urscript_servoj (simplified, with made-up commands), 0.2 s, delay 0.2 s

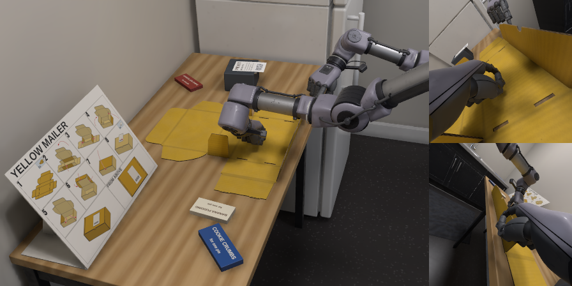R joints 1 17 109 67 -78 -63, 451 -190 885, 18 29 -94, 31 89 33, 0, tips 33 78 95, 26 110 121, 5 40 64, -11 37 59, -27 36 55. L joints 44 -8 46 36 -86 -86, 597 64 855, 0 -8 -100, 1 100 -8, 0, tips 32 -78 95, 26 -110 121, 5 -41 64, -11 -37 59, -27 -36 55. Torso joints 592. Base. Camera 167 1328 1809, 33 -75 -57, -93 -36 -7
right: servoj([0.0188, 0.3020, 1.8948, 1.1636, -1.3666, -1.0956])
right: rq_move(255)
right: set_thumb([0.033, 0.078, 0.095])
right: set_index([0.026, 0.110, 0.121])
right: set_middle([0.005, 0.040, 0.064])
right: set_ring([-0.011, 0.037, 0.059])
right: set_little([-0.027, 0.036, 0.055])
left: servoj([0.7696, -0.1458, 0.7969, 0.6234, -1.5064, -1.5005])
left: rq_move(255)
left: set_thumb([0.032, -0.078, 0.095])
left: set_index([0.026, -0.110, 0.121])
left: set_middle([0.005, -0.041, 0.064])
left: set_ring([-0.011, -0.037, 0.059])
left: set_little([-0.027, -0.036, 0.055])
set_torso([0.592])
set_base([0.000, 0.000, 0.0000])

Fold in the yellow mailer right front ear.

right: servoj([0.2061, 0.4019, 1.6585, 1.2846, -1.5603, -1.0840])
right: set_thumb([0.034, 0.079, 0.094])
right: set_index([0.027, 0.110, 0.121])
right: set_middle([0.005, 0.041, 0.064])
right: set_ring([-0.011, 0.038, 0.059])
left: servoj([0.7516, -0.1573, 0.8030, 0.5634, -1.4948, -1.4945])
left: set_thumb([0.033, -0.078, 0.095])
left: set_index([0.024, -0.090, 0.126])
set_base([0.000, 0.000, -0.0001])
